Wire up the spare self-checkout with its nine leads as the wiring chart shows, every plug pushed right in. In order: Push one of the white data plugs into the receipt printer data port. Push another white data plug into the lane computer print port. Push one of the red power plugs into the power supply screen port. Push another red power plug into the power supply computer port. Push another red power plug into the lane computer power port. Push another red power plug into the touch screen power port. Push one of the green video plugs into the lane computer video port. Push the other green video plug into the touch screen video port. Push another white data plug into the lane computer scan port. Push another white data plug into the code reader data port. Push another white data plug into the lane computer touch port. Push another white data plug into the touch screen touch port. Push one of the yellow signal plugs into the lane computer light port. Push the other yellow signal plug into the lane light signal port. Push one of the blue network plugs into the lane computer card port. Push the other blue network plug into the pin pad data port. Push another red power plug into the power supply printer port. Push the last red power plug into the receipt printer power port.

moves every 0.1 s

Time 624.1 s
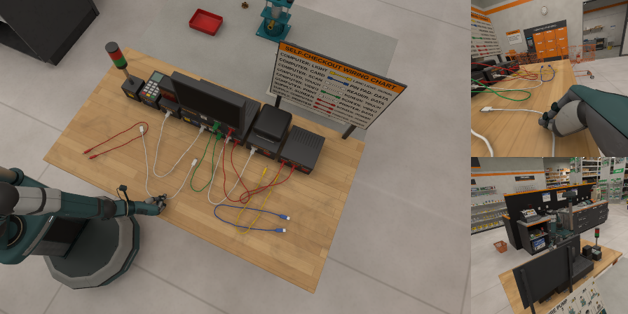C569 R428805319545564563581500442000t512547622i523543623m506545563e342696294

R528502479500505500500t503511497i497495497
R527502480500504501500i497494497
R521500483499503501500i497493497
R513497488499502500500t504511496i498492496
R504491499501500499500
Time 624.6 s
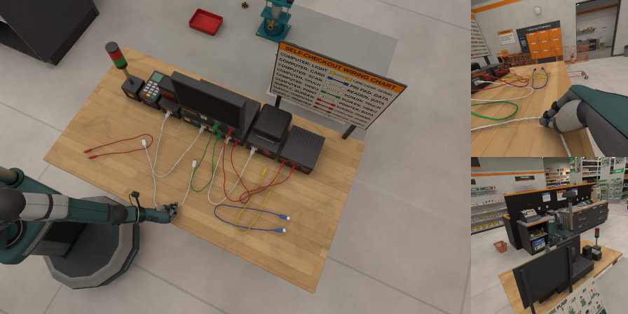C569 R439805311548565560578500437000t511549622i523545624m506545563e345698291

R497485510502499498500t505510497i497491496
R492480522503497497500i496495498
R492477529504496497500
R493480527504497497500i497492496
R495486521503497498500t504494501i497506502m500499503
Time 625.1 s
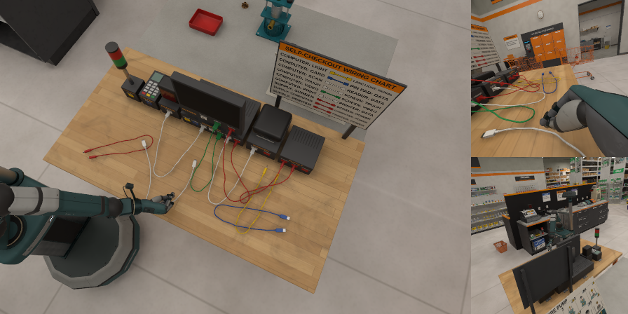C569 R436795321548559565580500441000t510549623i520544623m506545563e339693294

R498493512i498507502m500499506
R499497506501499500500t505494501i499507502m500499508
Ri500506502m500499507
Rt505496501m500500505
Ri500507502m500500503
